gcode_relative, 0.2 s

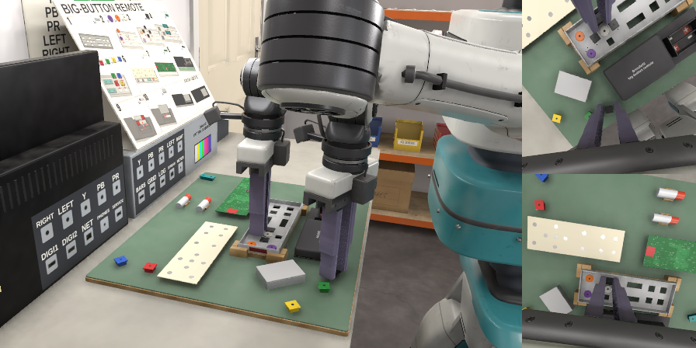R 425 54 886, 0 0 -100, -4 -100 0, 14. L 284 133 877, 0 1 -100, -46 -89 -1, 23. Base. Camera 257 773 1267, 21 -91 -36, -97 -24 3

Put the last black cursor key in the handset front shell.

T1 G91 G1 X-0.1 Y0.2 Z-1.7 A0.0 B0.0 C0.0 S11.3
